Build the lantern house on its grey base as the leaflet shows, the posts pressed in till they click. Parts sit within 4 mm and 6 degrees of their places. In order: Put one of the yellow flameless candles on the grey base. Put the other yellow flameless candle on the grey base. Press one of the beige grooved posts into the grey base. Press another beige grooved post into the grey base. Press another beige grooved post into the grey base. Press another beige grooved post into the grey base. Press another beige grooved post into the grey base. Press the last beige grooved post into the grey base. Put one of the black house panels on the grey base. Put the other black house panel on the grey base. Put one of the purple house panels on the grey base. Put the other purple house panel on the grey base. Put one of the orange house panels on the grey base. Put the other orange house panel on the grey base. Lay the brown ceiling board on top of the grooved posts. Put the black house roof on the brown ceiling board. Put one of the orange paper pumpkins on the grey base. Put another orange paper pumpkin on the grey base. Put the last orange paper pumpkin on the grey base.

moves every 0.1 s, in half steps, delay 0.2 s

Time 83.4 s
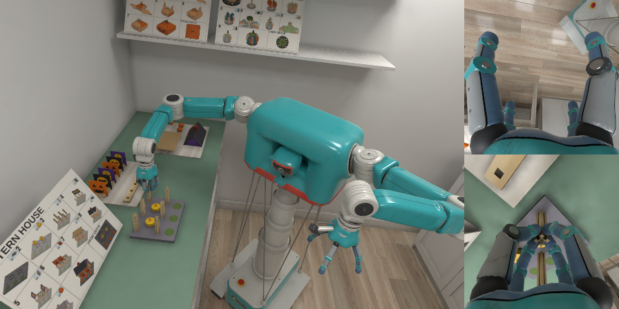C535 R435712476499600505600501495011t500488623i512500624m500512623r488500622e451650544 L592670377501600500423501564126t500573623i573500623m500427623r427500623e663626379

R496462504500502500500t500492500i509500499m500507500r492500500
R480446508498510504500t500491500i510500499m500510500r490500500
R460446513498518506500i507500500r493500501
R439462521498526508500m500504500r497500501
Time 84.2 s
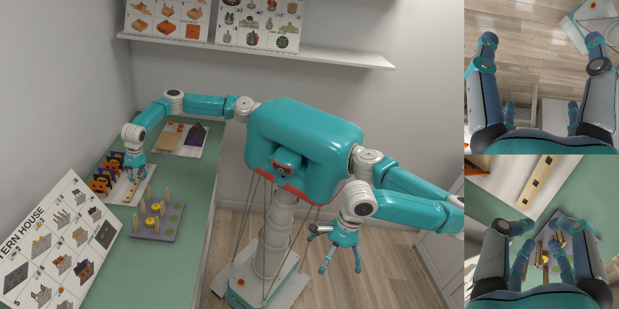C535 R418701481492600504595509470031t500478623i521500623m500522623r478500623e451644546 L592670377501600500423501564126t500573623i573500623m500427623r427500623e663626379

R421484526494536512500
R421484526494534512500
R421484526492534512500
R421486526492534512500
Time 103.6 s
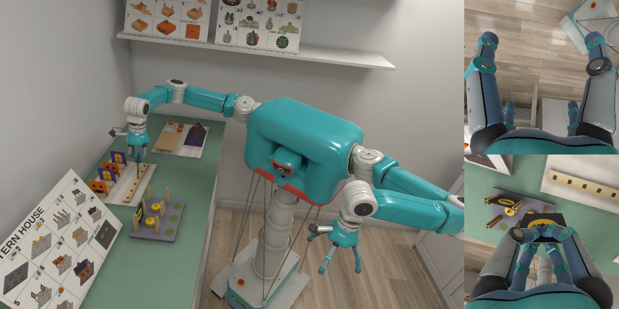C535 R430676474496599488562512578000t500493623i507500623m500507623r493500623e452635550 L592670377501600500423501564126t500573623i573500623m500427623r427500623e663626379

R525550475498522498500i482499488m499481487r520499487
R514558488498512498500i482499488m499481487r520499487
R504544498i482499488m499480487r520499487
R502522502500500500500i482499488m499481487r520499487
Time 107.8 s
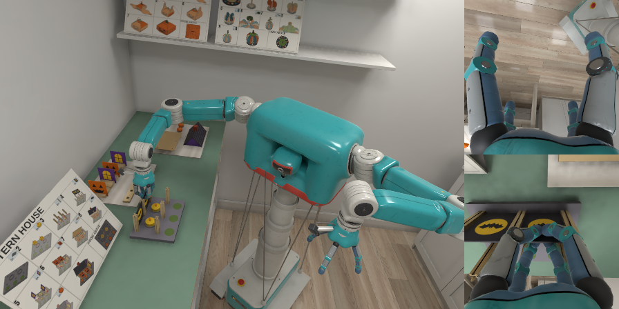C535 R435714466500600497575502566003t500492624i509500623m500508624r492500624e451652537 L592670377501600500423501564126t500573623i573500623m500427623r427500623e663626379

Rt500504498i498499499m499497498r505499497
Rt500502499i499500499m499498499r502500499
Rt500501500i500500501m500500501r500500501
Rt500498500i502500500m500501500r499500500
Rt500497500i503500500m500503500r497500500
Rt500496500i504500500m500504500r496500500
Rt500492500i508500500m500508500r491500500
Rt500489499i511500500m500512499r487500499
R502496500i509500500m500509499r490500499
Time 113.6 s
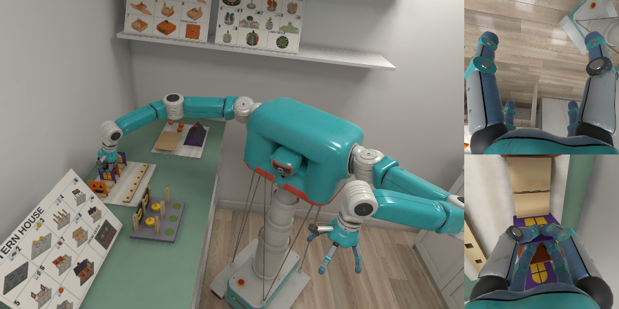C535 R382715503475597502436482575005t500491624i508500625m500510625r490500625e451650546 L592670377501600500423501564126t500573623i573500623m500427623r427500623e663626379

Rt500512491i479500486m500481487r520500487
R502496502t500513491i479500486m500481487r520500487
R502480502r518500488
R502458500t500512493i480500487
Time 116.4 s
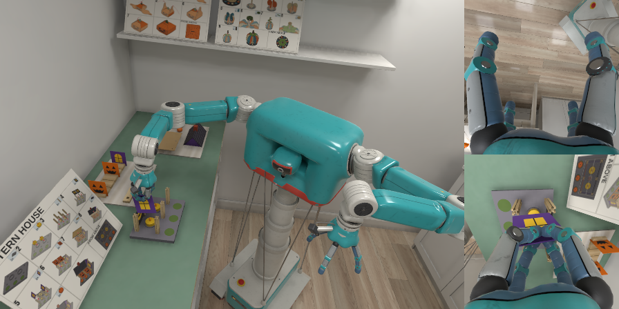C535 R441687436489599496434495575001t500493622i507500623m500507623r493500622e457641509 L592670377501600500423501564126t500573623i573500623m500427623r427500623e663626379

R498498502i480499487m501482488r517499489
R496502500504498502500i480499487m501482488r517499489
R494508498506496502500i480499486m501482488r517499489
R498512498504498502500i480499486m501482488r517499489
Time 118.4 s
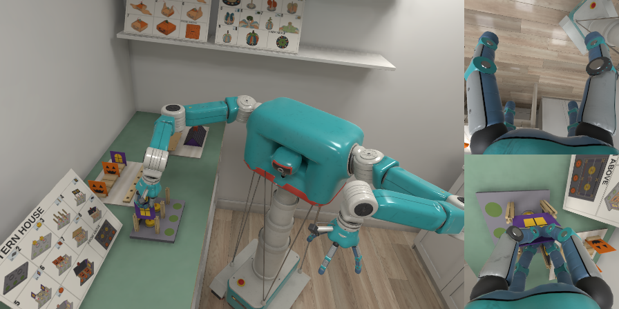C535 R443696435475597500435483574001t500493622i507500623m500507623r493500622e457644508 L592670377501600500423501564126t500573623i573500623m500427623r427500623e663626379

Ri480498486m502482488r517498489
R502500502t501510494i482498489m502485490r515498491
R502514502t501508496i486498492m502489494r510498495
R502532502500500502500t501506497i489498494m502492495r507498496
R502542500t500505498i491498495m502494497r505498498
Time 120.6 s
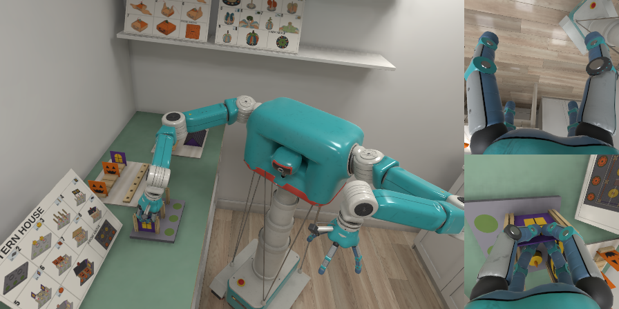C535 R443714435474597500435482574010t500488623i510500624m500512623r488500623e458653507 L592670377501600500423501564126t500573623i573500623m500427623r427500623e663626379

Ri508500500m500507500
hold
R502492500
R508476502
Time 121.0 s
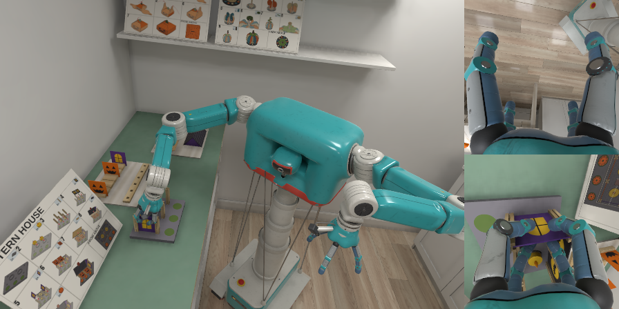C535 R443714435474596500435482574029t500479623i522500623m500521623r479500623e458653508 L592670377501600500423501564126t500573623i573500623m500427623r427500623e663626379

R514458504
R508444514
R493440530500500498500
R469458559500500496500
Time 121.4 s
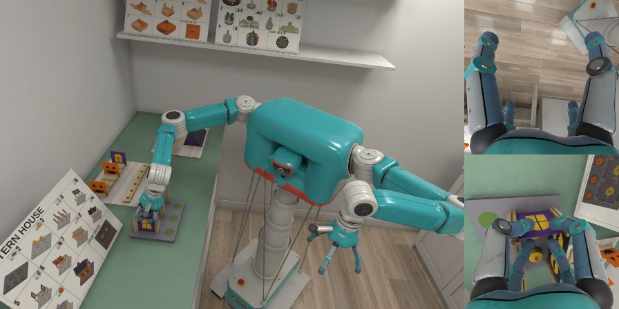C535 R445708436474596500434482573030t500478623i522500623m500522623r478500623e457649509 L592670377501600500423501564126t500573623i573500623m500427623r427500623e663626379

R452482583500500494500
R444496593500502492500
R444496593500502492500
R444496593502500492500
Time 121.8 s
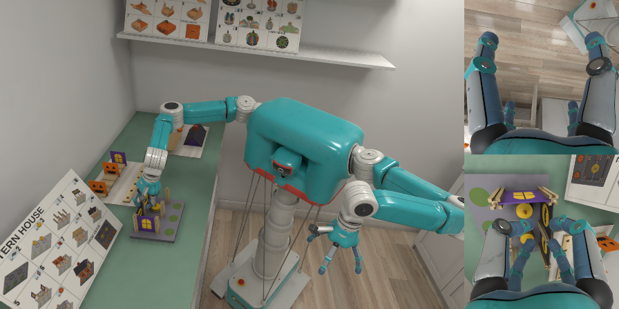C535 R437701449477597500434485574030t500478623i522500623m500522623r478500623e452646524 L592670377501600500423501564126t500573623i573500623m500427623r427500623e663626379

R444496591500500494500
R444498593500500494500
R446496593500500492500
R444496593500500492500
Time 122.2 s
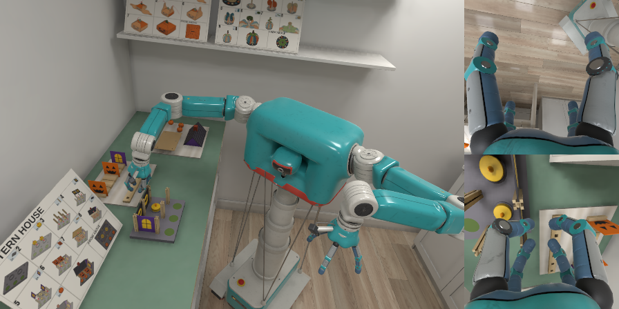C535 R425701469482598500434488574030t500478623i522500623m500522623r478500623e451643542 L592670377501600500423501564126t500573623i573500623m500427623r427500623e663626379

R444496593500500494500
R444496593500502494500
R444496593502502494500
R444496593502500494500
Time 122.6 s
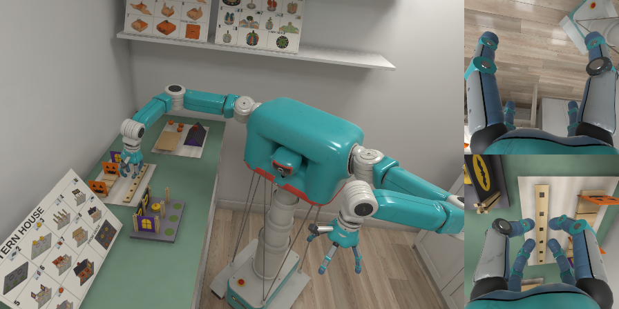C535 R413701489487599500433492574030t500478623i522500623m500522623r478500623e452641555 L592670377501600500423501564126t500573623i573500623m500427623r427500623e663626379

R444496591500500494500
R444498593500500492500
R444498593500500492500
R444496593500500494500
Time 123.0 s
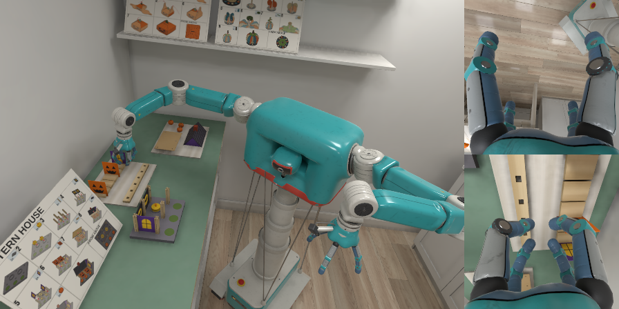C535 R401701509493600500434495575030t500478623i522500623m500522623r478500623e454639562 L592670377501600500423501564126t500573623i573500623m500427623r427500623e663626379

R446498591500502494500
R450508583500502494500
R458520571500500494500
R475532543
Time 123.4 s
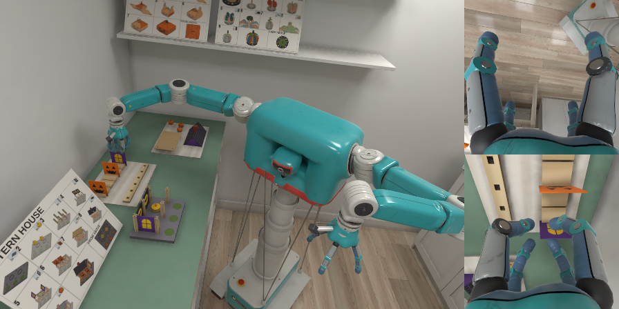C535 R389701528498600500434499575030t500478623i522500623m500522623r478500623e454641561 L592670377501600500423501564126t500573623i573500623m500427623r427500623e663626379

R490534516
R498522504
hold
hold
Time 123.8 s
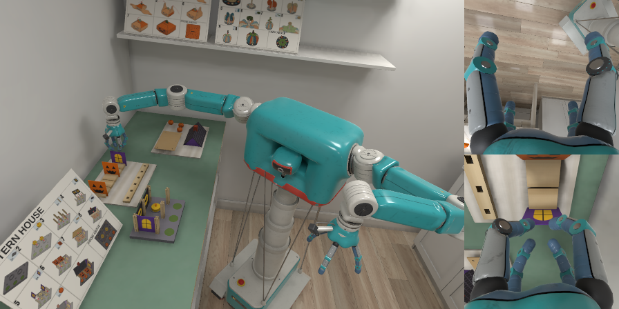C535 R384708536500600499434501575030t500478623i522500623m500522623r478500623e453646558 L592670377501600500423501564126t500573623i573500623m500427623r427500623e663626379

hold
R500512500t500505500i494500500m500495500r505500500
R500526500
R500532498t500505500i494500500m500495500r505500500
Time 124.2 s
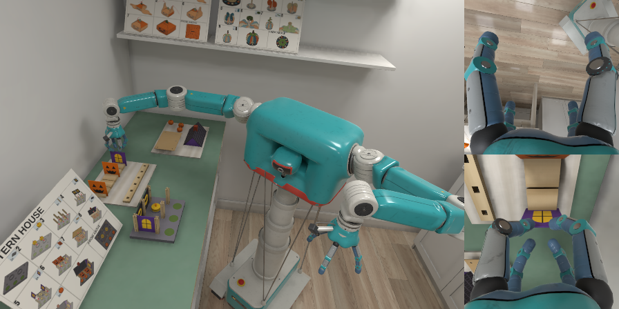C535 R384709536500600500434500575029t500479623i521500624m500521623r479500623e453646557 L592670377501600500423501564126t500573623i573500623m500427623r427500623e663626379

R500526500t500505500i494500500m500494500r505500500
R500516502t500505500i494500500m500494500r505500500
Rt500505500i494500500m500494500r505500500
Rt500505500i494500500m500494500r506500500
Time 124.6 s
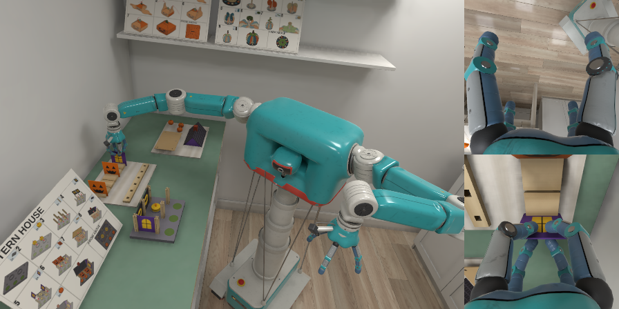C535 R384715536500600500434500575015t500486623i514500624m500515624r485500623e453649556 L592670377501600500423501564126t500573623i573500623m500427623r427500623e663626379

Rt500505500i493500500m500494500r506500500
Rt500505500i493500499m500494499r506500499
Rt500505500i498500499m500498499r506500499
Rt500505497i491500495m500491495r508500496
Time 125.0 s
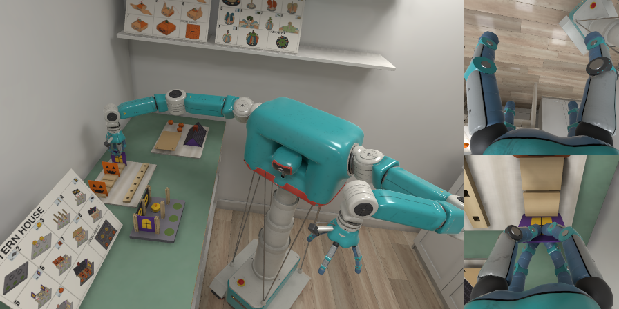C535 R384715536500600500434500575005t500491624i509500625m500510624r490500624e453650556 L592670377501600500423501564126t500573623i573500623m500427623r427500623e663626379

R502498500t500509493i483500489m500484490r515500491
Rt500513490i478500485m500478486r520500486
R500494502m500480487
R500478502t500512493i480500487r518500488
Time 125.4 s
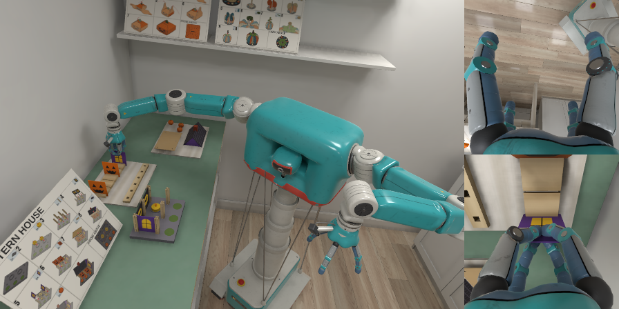C535 R384715536500600500434500575001t500493622i507500623m500507623r492500623e453650556 L592670377501600500423501564126t500573623i573500623m500427623r427500623e663626379

R504462498
R518446486
R531440469500500498500
R551448451500500496500
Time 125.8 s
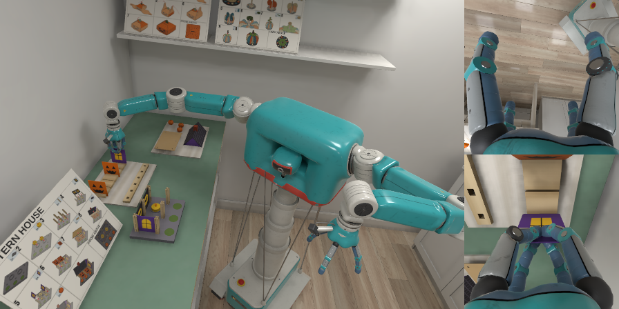C535 R385708534500600500434500575001t500493622i507500623m500507623r493500623e453646559 L592670377501600500423501564126t500573623i573500623m500427623r427500623e663626379

R566458432498500494500
R574464426498500494500e508466518
R574464426498500494500e506472510
R574464426498500494500
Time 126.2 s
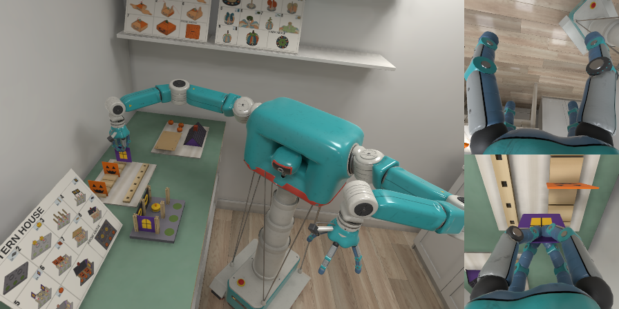C535 R398699521503600499434503575001t500493622i507500623m500507623r493500623e455638564 L592670377501600500423501564126t500573623i573500623m500427623r427500623e663626379

R574464426498500494500
R574464426498500494500
R574464424498498494500
R574466424498498494500
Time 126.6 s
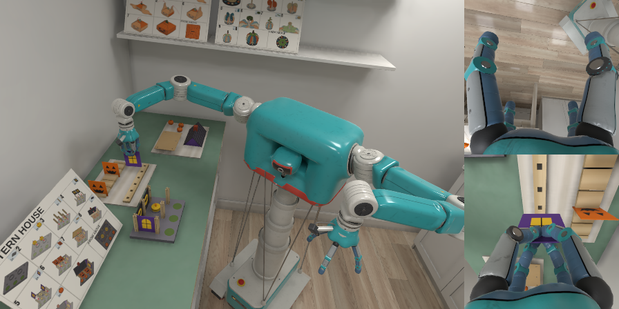C535 R414692505507600498434506575001t500493622i507500623m500507623r493500623e455635563 L592670377501600500423501564126t500573623i573500623m500427623r427500623e663626379

R572466426498500494500
R574464426496500494500
R572466426496500494500
R570476430
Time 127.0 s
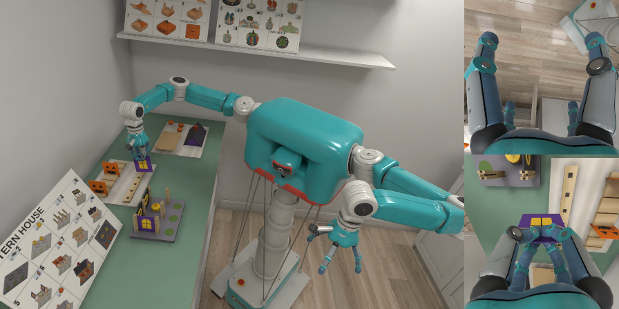C535 R430685489511599496434510574001t500493622i507500623m500507623r493500623e453635557 L592670377501600500423501564126t500573623i573500623m500427623r427500623e663626379

R563490438498500496500t500512492m501482488
R537512463
R514530488
R502524500
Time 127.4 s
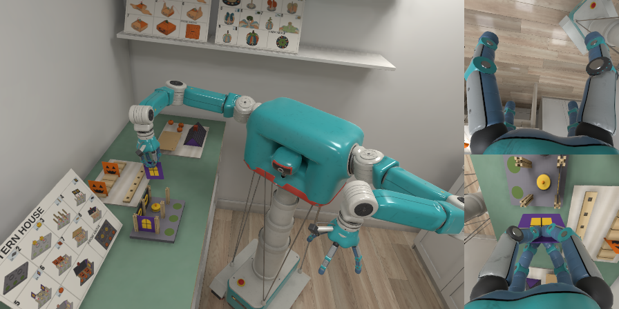C535 R442684476513599495434512574001t500493622i507500623m500507623r493500623e452636549 L592670377501600500423501564126t500573623i573500623m500427623r427500623e663626379

R500508502
hold
hold
R504506500504500500500
R506514496508500502500m501482489
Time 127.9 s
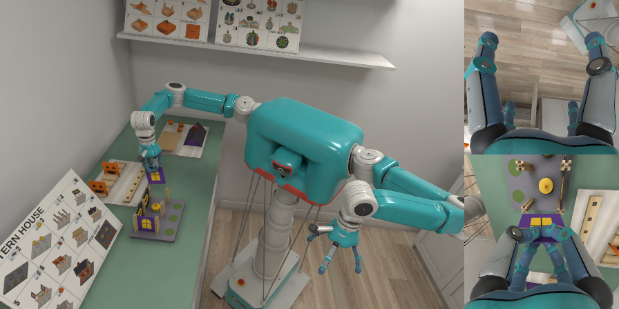C535 R442687476513599495434513574001t500493622i507500623m500507623r493500623e452638549 L592670377501600500423501564126t500573623i573500623m500427623r427500623e663626379

R504516496m501482489
R502514500m501482489
R502512502500500502500m501482488
R504508502500500504500m501482488
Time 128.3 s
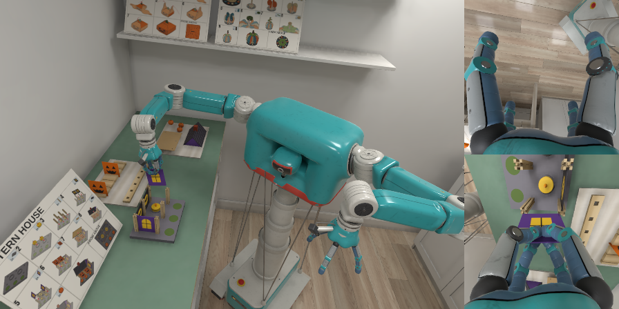C535 R443690475513599499434509574001t500493622i507500623m500507623r493500623e451639547 L592670377501600500423501564126t500573623i573500623m500427623r427500623e663626379

R504506500500500504500m501482488
R504504502500500506500m502482489
R504502502500500506500m502482489
R504500502500500506500m502482489
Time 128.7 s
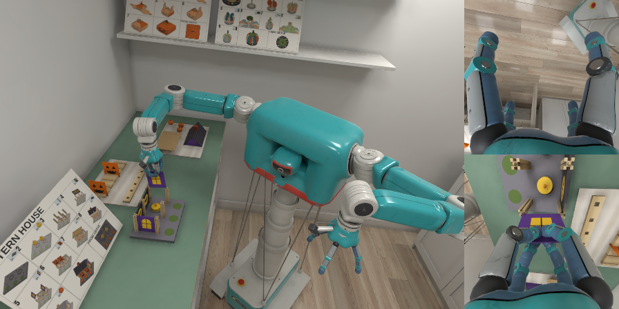C535 R443692475510599499434508574001t500493622i507500623m500507623r493500623e451640547 L592670377501600500423501564126t500573623i573500623m500427623r427500623e663626379

R504502500500500506500m502482488e500494498
R504506500500500506500i480499487m502482488e500496498
R506506502500500506500i480499487m502482488e500500502
R508506502500500506500i480499487m502482489r517499489e500502500
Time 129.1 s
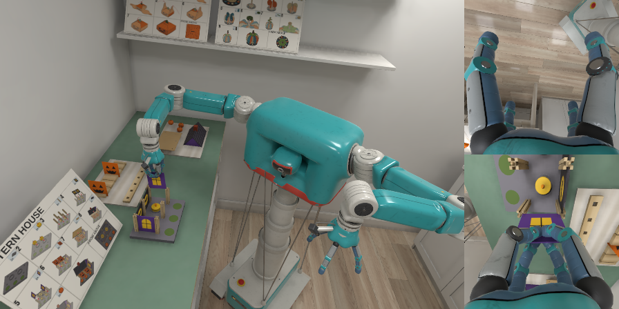C535 R444693475506600499433504574001t500493622i507500623m500507623r493500623e451639547 L592670377501600500423501564126t500573623i573500623m500427623r427500623e663626379

R506506502500500506500i480499487m502482489r517499489e500500500
R506504502500500506500i480499487m502482489r517499489
R506502502500500504500i480499487m502482488
Rt501512493i480499487m502482488r517499489
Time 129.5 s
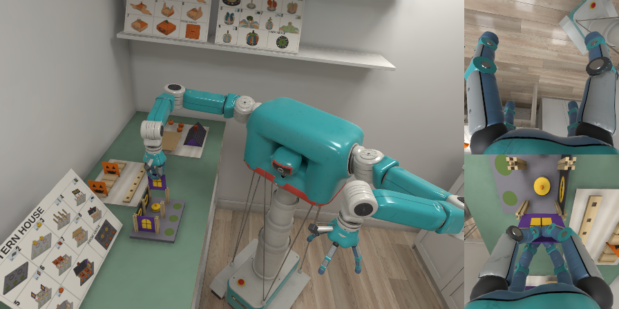C535 R445696475501600499433501574001t500493622i507500623m500507623r493500623e451639548 L592670377501600500423501564126t500573623i573500623m500427623r427500623e663626379

Rt501512493i480499487m502482488r517499489
Rt501512493i480499487m502482489r517499489
R500500500t501510494i482499489m502484491r515499491
R502514502500500502500t501508495i486499492m502488493r511499493
R502532502t501506497i489499494m502491495r508499496
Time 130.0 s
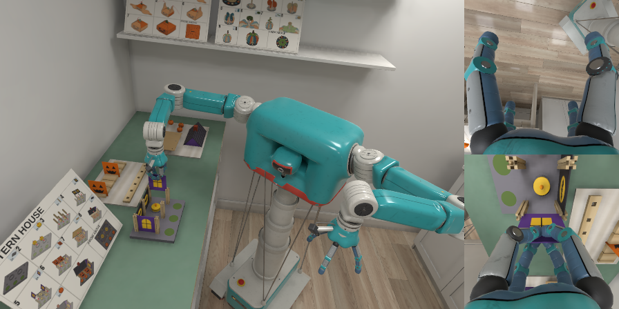C535 R445696475500600499433500574001t500493622i507500623m500507623r493500623e451639548 L592670377501600500423501564126t500573623i573500623m500427623r427500623e663626379

R502542502500500502500t501504497i491499495m502493496r506499496
R500546500t500504498i492499496m502494497r504499497
R502548500t500503498i494499497m502495498r503499498
R500544502t500503499i494499497m502496498r503499499
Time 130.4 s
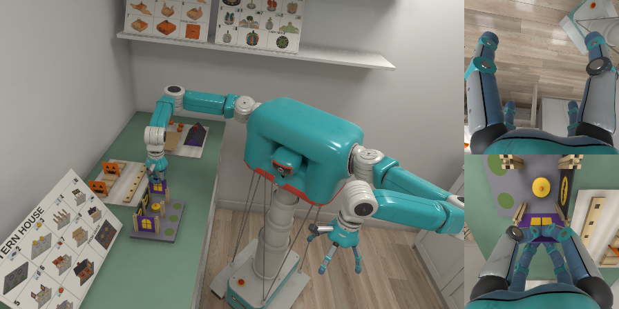C535 R445703475499600500433499574003t500492622i507500623m500508623r492500623e451643547 L592670377501600500423501564126t500573623i573500623m500427623r427500623e663626379

R500534502t500502499i495499497m501496498r503499499
R502524500m501497498r503499499
R502512502i495499498m501497499r503499499
Ri495499498m501497499r502499499
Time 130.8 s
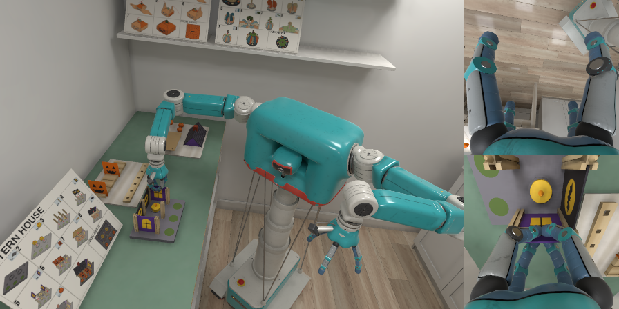C535 R445712475499600500433499574003t500492623i508500624m500509623r491500623e451647547 L592670377501600500423501564126t500573623i573500623m500427623r427500623e663626379

Rt500502499i496499498m501497499r502499499
Ri496499498m501497498r502499499
Rt500501499i497499498m501498499
Rt500501500i499500500m500499500r501500500
Rt500499500i501500500m500501500r499500500
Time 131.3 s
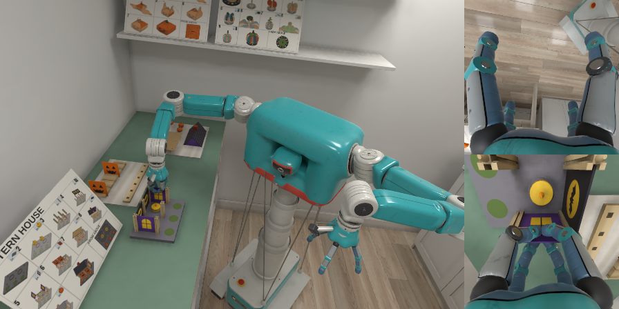C535 R445714475498600500433499574004t500491623i508500624m500509624r491500623e451647547 L592670377501600500423501564126t500573623i573500623m500427623r427500623e663626379

Rt500498500i502500500m500502500r498500500
Rt500496500i503500500m500504500r496500500
Rt500495500i505500500m500505500r495500500
Rt500489500i514500499m500512500r488500500
Ri511500499r491500500
Rm500507500r493500500
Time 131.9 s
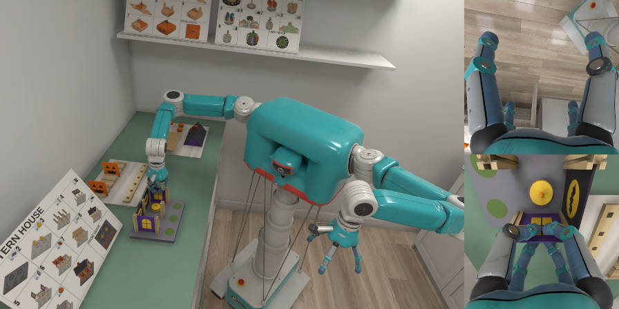C535 R445714475498600500433499574013t500487623i512500624m500513624r487500623e451647547 L592670377501600500423501564126t500573623i573500623m500427623r427500623e663626379

Ri503500500
R500494500
R500476500
R496456502
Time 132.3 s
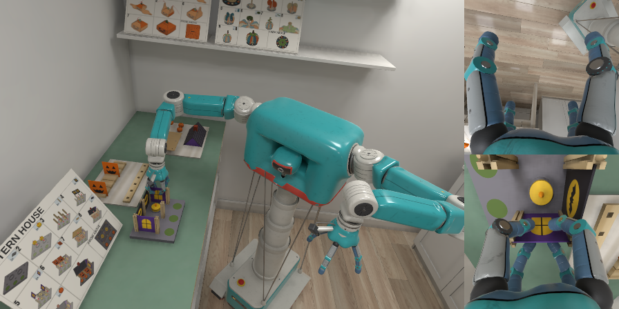C535 R445714475498600500433499574030t500478623i522500623m500521624r479500623e451647547 L592670377501600500423501564126t500573623i573500623m500427623r427500623e663626379

R472448505500500504500
R442454505500500506500
R414470508500500508500
R400484510500500510500
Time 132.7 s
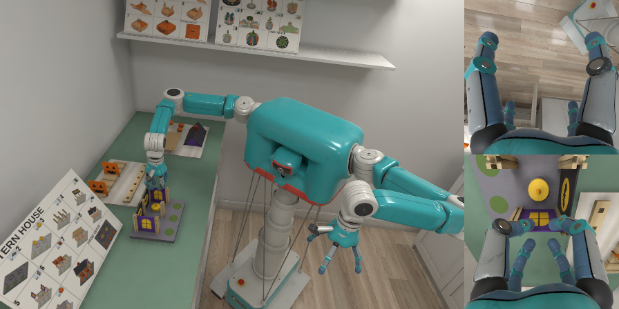C535 R441705476497600499433498574030t500478623i522500623m500522624r478500623e451643547 L592670377501600500423501564126t500573623i573500623m500427623r427500623e663626379

R394492513502500512500
R394494513502502514500
R394494511500502512500
R392492511500500512500
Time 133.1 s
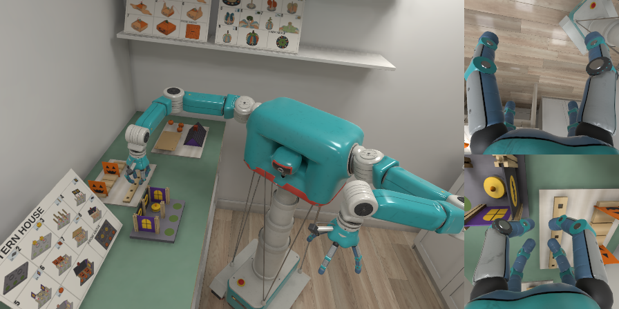C535 R419702478490599501434493574030t500478623i522500623m500522624r478500623e451643544 L592670377501600500423501564126t500573623i573500623m500427623r427500623e663626379

R394492511500500514500
R396494511500500514500
R404502508500500512500
R418514508500500510500
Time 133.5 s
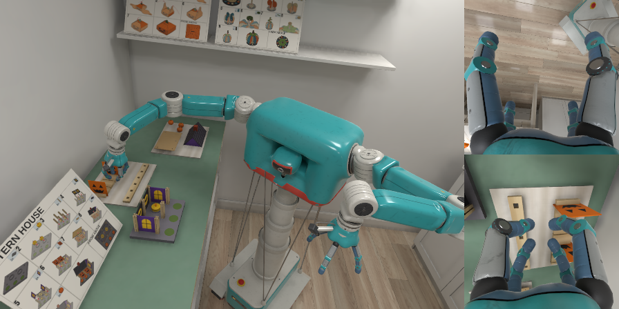C535 R396701480481598501435487575030t500478623i522500623m500522624r478500623e451645534 L592670377501600500423501564126t500573623i573500623m500427623r427500623e663626379

R450528505
R480536502
R498524502
R502508500500500502500
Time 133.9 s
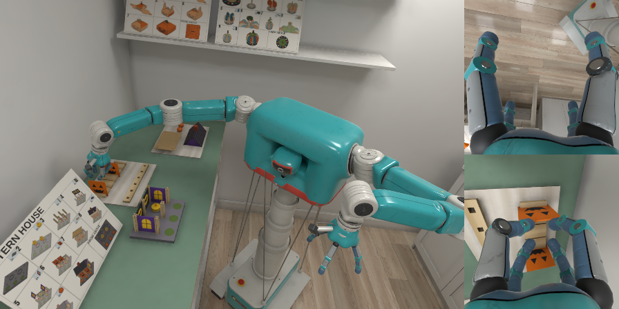C535 R381706481476597501436483575030t500478623i522500623m500522624r478500623e453649523 L592670377501600500423501564126t500573623i573500623m500427623r427500623e663626379

hold
hold
R498512500t500505500i496500500m500494500r505500500
R494526500
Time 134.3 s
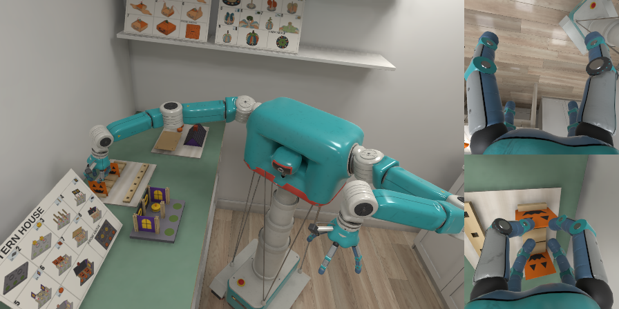C535 R381708481475597501436483575030t500478623i522500623m500522624r478500623e453649523 L592670377501600500423501564126t500573623i573500623m500427623r427500623e663626379

R496530500t500505500i495500500m500494500r505500500
R498526500t500505500i495500500m500494499r506500500
R500514500t500505500i495500500m500494499r506500500
Rt500505500i495500500m500494500r506500500
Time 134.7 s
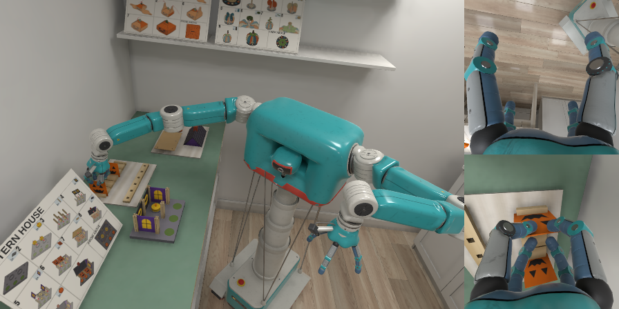C535 R380714481476597501436483575019t500484623i518500623m500516624r483500623e454653518 L592670377501600500423501564126t500573623i573500623m500427623r427500623e663626379

R502498502t500505500i495500500m500495500r506500500
Rt500505500i495500500m500495500r506500500
Rt500505500i495500500m500494500r506500500
Rt500500499i495500500m500498500
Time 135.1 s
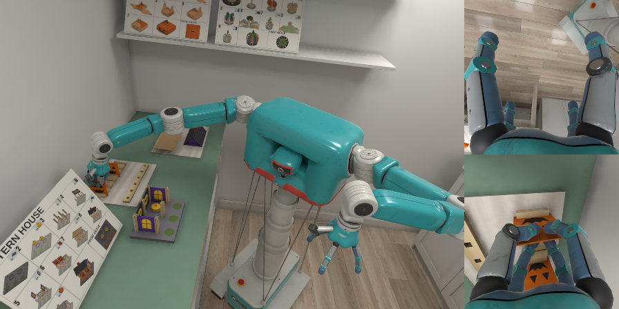C535 R380715481475597501436483575007t500490623i512500623m500510624r489500624e454653518 L592670377501600500423501564126t500573623i573500623m500427623r427500623e663626379

Rt500501499i497500499m500497498r503500498
Rt500507496i492500495m500490494r511500494
Rt500512494i485500490m500483490r517500489
R502494500t500515491i481500487m500479486r522500485
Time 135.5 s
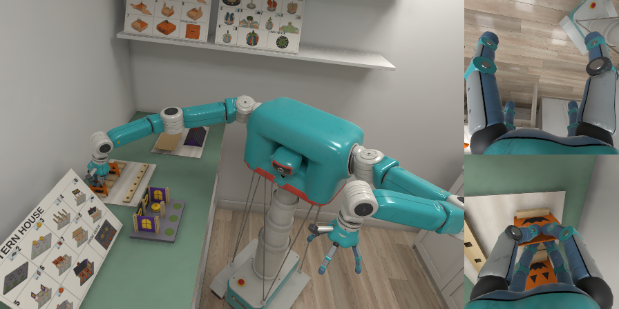C535 R380715481475597501436483575005t500490623i509500624m500508624r491500624e454653518 L592670377501600500423501564126t500573623i573500623m500427623r427500623e663626379

R502478500t500514492i482500488r521500486
R502460500500498500500
R512446496502492500500i483500489
R528442487502484498500
